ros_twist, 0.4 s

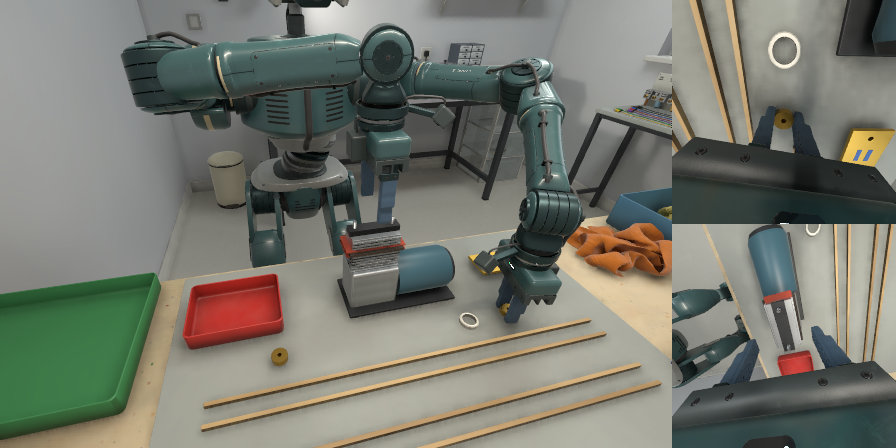R 452 57 1024, -1 1 -100, 100 -1 -1, 74. L 554 291 824, 0 2 -100, -98 21 1, 25. Base. Camera 869 -106 1279, -81 19 -56, 23 97 0

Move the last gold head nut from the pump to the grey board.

right_twist: {linear: {x: 0.000, y: 0.000, z: 0.000}, angular: {x: 0.00, y: 0.00, z: 0.00}}
right_gripper: {position: 0.074}
left_twist: {linear: {x: -0.002, y: 0.001, z: 0.000}, angular: {x: -0.01, y: -0.02, z: 0.00}}
left_gripper: {position: 0.037}
cmd_vel: {linear: {x: 0.000, y: 0.000}, angular: {z: 0.000}}
